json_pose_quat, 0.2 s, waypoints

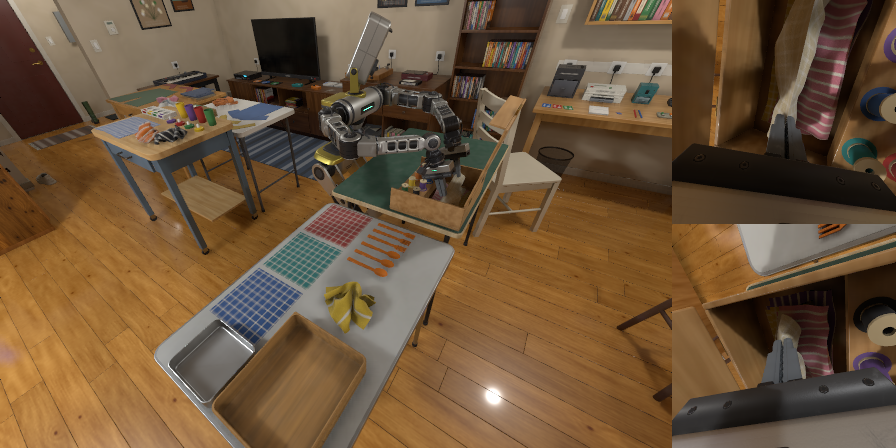R 615 -223 99, 38 2 -92, -92 -5 -38, 2. L 606 -52 96, 38 -15 -91, -92 -6 -38, 2. Base. Camera 899 -1179 728, -52 57 -63, 78 63 -7
{"right": {"position": [0.615, -0.223, 0.099], "rotation": [0.141, -0.710, 0.676, -0.137], "gripper": 0.002}, "left": {"position": [0.606, -0.052, 0.096], "rotation": [0.082, -0.701, 0.682, -0.192], "gripper": 0.002}, "base": [0.000, 0.000, 0.000]}

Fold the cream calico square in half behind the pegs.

{"right": {"position": [0.610, -0.223, 0.094], "rotation": [0.125, -0.713, 0.679, -0.122], "gripper": 0.005}, "left": {"position": [0.601, -0.053, 0.090], "rotation": [0.070, -0.704, 0.683, -0.182], "gripper": 0.004}}
